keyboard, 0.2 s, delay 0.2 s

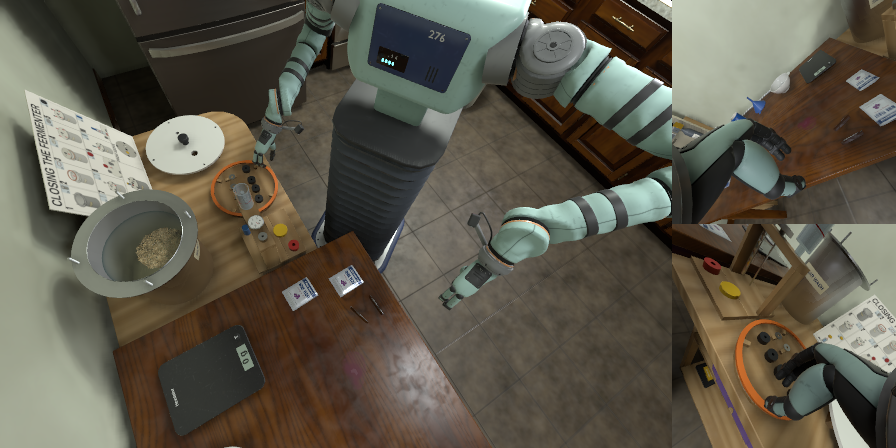R -170 836 634, 1 100 -1, -66 0 -75, 24, tips 13 21 104, 18 58 105, 3 57 105. L 300 646 160, 0 100 0, 66 0 75, 32, tips 13 -17 104, 17 -61 105, 3 -62 105. Base. Camera 868, 7 90 44, 100 -7 0

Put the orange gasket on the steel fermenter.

-
